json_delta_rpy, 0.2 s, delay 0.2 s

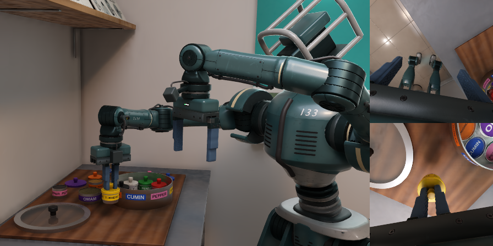R 483 -360 980, 1 0 -100, -100 0 -1, 14. L 460 4 1154, 0 0 -100, 0 -100 0, 110. Base. Camera 1039 723 1361, -60 -78 -15, -80 61 3

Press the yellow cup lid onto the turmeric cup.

{"right": {"position": {"x": -41.1, "y": -9.3, "z": 4.6}, "rotation": {"roll": -0.2, "pitch": 0.2, "yaw": -0.2}, "grip": 0.00}}
